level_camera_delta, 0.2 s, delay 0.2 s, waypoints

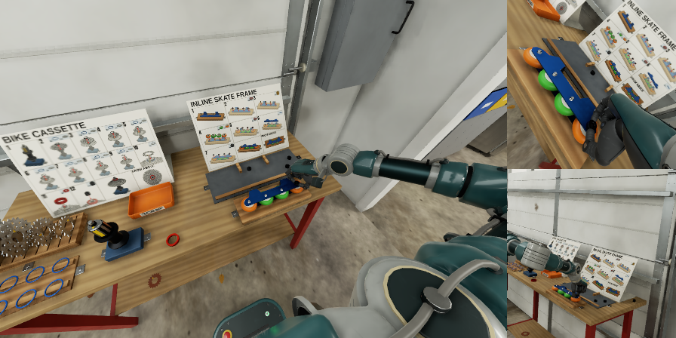R 166 529 397, 1 100 0, -73 0 69, 6, tips 17 32 107, 18 61 108, 6 45 63, -10 42 56, -22 42 51. Base. Head -23 48. Camera 576, 0 74 67, 100 0 0

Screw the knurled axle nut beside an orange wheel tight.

R499501498500562501494t503522487i505479486m500500500r501499501l500500500 B500500500 E501500
